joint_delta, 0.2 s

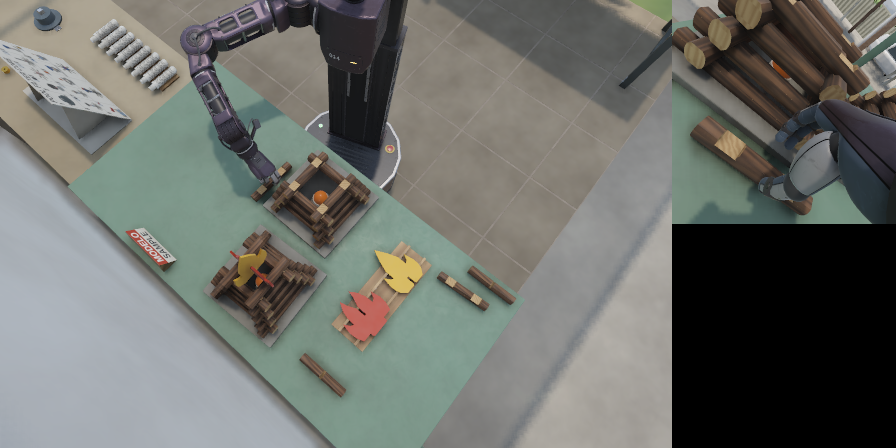R joints 87 49 -102 98 103 -42 -29, 502 -108 62, -1 0 -100, 36 93 -1, 41, tips 12 13 105, 20 66 105, 5 66 105, -8 33 55, -18 33 50. Torso joints 613. Base. Camera 939 285 1225, -29 -11 -95, -36 93 0

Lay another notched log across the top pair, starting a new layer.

R479495498490492515491496t500505499i500498500m500499500r500500500l500500500 B500500500
